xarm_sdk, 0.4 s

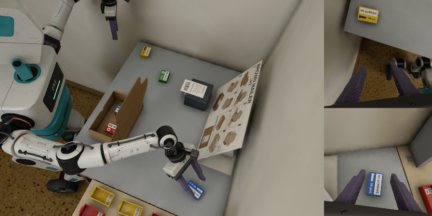R 744 -360 94, 48 -37 -79, -61 -79 0, 62. L 349 372 162, 1 -5 -100, 11 -99 5, 58. Base. Camera 598 -591 1010, 0 52 -85, 100 3 3
right.set_servo_cartesian([744.3, -359.6, 93.5, 179.8, -37.4, -37.8])
right.set_gripper_position(409)
left.set_servo_cartesian([348.9, 372.2, 161.6, 177.1, 0.0, 6.1])
left.set_gripper_position(388)
base.move(0.0, 0.0, 0.0)

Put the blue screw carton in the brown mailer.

right.set_servo_cartesian([746.5, -359.0, 77.8, 180.1, -37.9, -37.6])
left.set_servo_cartesian([348.5, 372.0, 161.8, 177.1, 0.0, 6.1])
